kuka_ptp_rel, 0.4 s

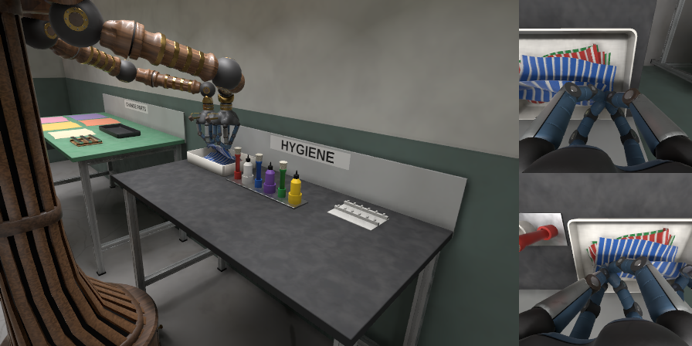R joints 19 74 -95 75 75 -81 12, 758 -17 129, 0 0 -100, 70 71 0, 0, tips 0 0 179, 16 4 174, 4 10 169, -8 9 183. L joints 32 71 -95 74 73 -80 0, 786 174 104, 0 0 -100, -71 70 0, 0, tips 0 4 175, 12 -1 170, 0 -14 171, -14 -4 176. Torso joints 462. Base. Camera -202 -1241 529, 66 68 -33, 72 -69 2

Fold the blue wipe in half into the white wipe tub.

R: PTP_REL {A1 0.19, A2 -1.81, A3 -0.77, A4 0.19, A5 -1.65, A6 1.08, A7 0.50}
L: PTP_REL {A1 0.57, A2 -1.06, A3 -0.55, A4 0.38, A5 -0.98, A6 0.64, A7 0.15}
